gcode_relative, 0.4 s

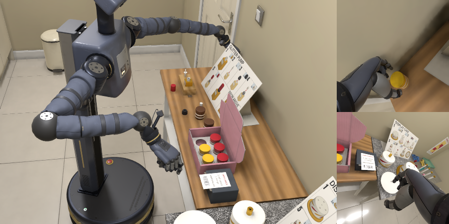R 441 -419 202, 5 -2 -100, 96 -26 5, 38, tips 15 10 124, 14 83 125, 7 44 74, -10 40 66, -21 39 60. L 592 657 71, 0 -4 -100, -99 -13 0, 44, tips 15 -6 124, 15 -87 125, 7 -43 74, -10 -40 66, -21 -39 59. Base. Camera 610 -1308 1187, -16 77 -62, 97 23 4

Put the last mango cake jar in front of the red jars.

T1 G91 G1 X0.0 Y0.0 Z0.0 A0.0 B0.0 C0.0 S38.0
T2 G91 G1 X0.1 Y0.6 Z-13.9 A0.0 B0.0 C0.0 S43.8
